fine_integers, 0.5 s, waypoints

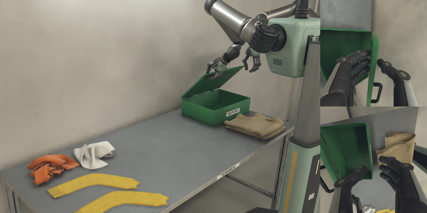R 455 -127 362, 8 2 -100, -98 -17 -8, 27, tips 0 -23 145, 23 21 147, 0 22 147, -23 22 146. L 566 115 330, 70 11 -71, 69 14 71, 16, tips 0 17 145, 23 -16 146, 0 -16 146, -23 -16 147. Base. Camera -944 1444 814, 80 -50 -34, -53 -85 2
45526,-12658,36235,-23525,19767,-705,2706,0,-2318,14488,2303,2143,14657,0,2158,14662,-2303,2210,14645,56609,11529,32966,15989,19355,7865,1596,0,1749,14494,2303,-1584,14635,0,-1617,14636,-2303,-1584,14679,0,0,0

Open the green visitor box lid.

45523,-12640,36195,-23528,19771,-702,2685,0,-2263,14460,2303,2078,14649,0,2169,14656,-2303,2145,14634,59714,12205,35414,16357,19791,7341,1704,0,1850,14494,2303,-1705,14631,0,-1728,14638,-2303,-1538,14658,8,1,2
